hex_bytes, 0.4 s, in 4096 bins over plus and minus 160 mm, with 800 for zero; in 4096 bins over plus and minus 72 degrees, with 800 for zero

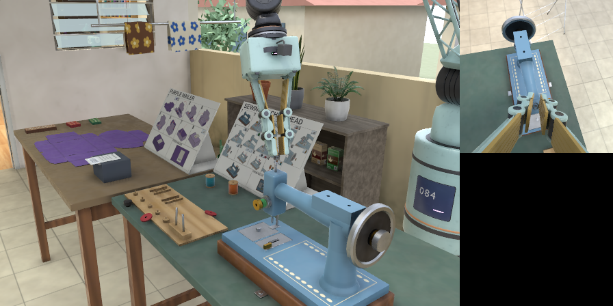R 108 297 927, 9 94 -33, -97 0 -25, 13. Base. Camera 610, 0 32 95, 100 1 0

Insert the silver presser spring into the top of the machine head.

7F581381A800800800F32800800800
